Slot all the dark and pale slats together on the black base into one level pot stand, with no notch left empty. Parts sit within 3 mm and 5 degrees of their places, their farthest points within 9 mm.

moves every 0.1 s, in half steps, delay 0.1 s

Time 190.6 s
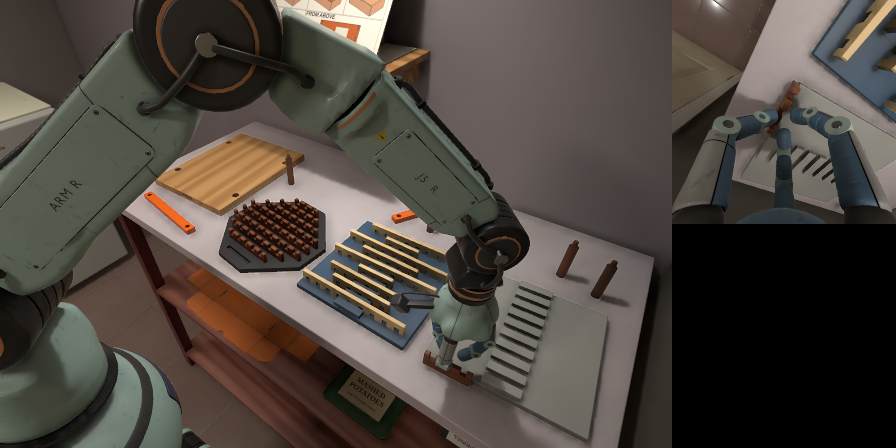C539 R541638337500600501557499582018t500483647i515508647m485509646e475519333

R500516502
R500518500
R500518500
R500518500t500505500i496498500m504498500
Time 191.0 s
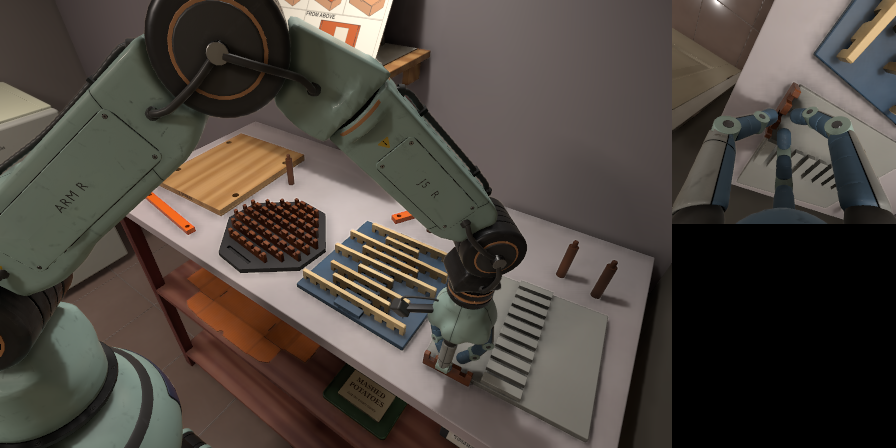C539 R541641338500600500556500583018t500483647i515508647m485509646e476520334

R500512500
Rt500505500i495497500m504498500
Rt500500499i495497500m504498500
Rt500499500i495497500m502499500
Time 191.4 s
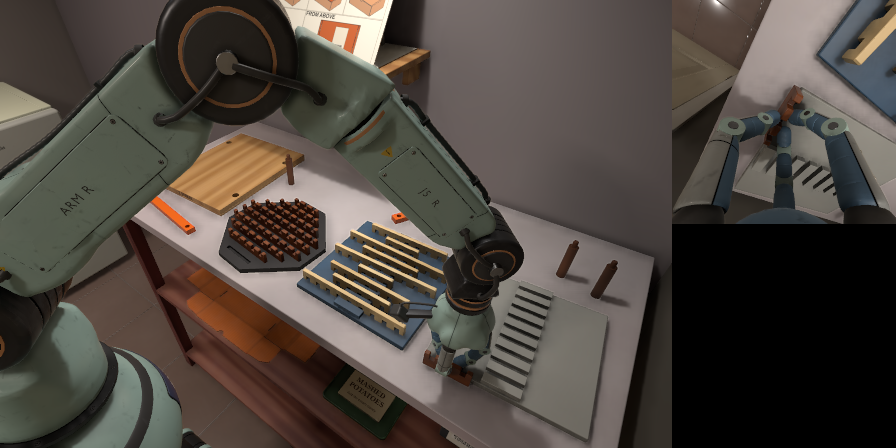C539 R541643338500600500556500583011t500487647i511507647m488507647e477522334

Ri494496499m499500500
Rt500505498i497498497m503498498
Rt500509496i495496495m507495496
Rt500512495i492494494m511493494
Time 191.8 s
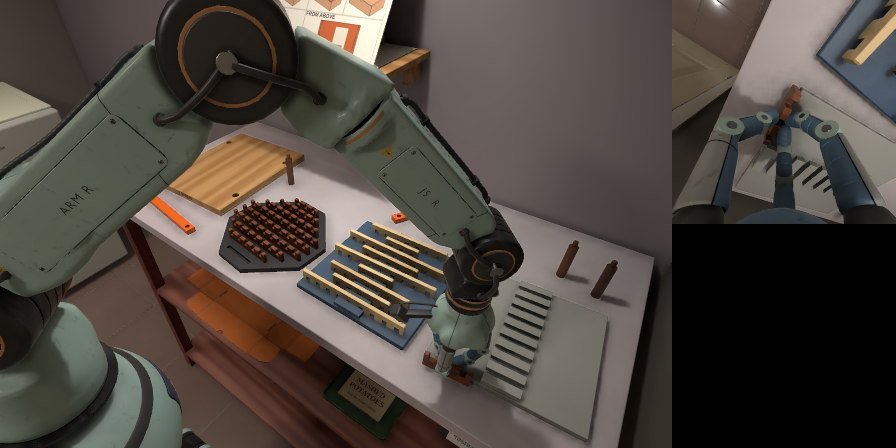C539 R541643338500600500556500583007t500485647i507505647m490506646e477522334

Rt500510495i493493495m508494495
hold
R500498502t500508496i494492495m506494496
R500488502
